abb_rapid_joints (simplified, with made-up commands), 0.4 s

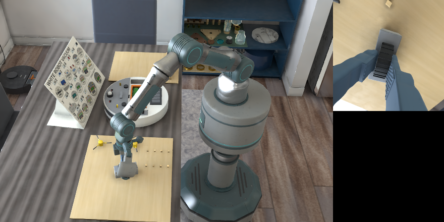R joints -40 51 81 2 48 23, 506 425 820, 0 2 -100, -28 96 2, 19. Torso joints 129. Base. Camera 337 1475 2103, 0 -74 -67, -100 -2 2
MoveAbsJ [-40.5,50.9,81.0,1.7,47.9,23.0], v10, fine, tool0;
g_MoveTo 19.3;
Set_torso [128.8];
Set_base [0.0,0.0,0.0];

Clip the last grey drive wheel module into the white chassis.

MoveAbsJ [-40.4,48.2,80.8,1.7,50.7,23.0], v80, fine, tool0;
g_MoveTo 0.2;
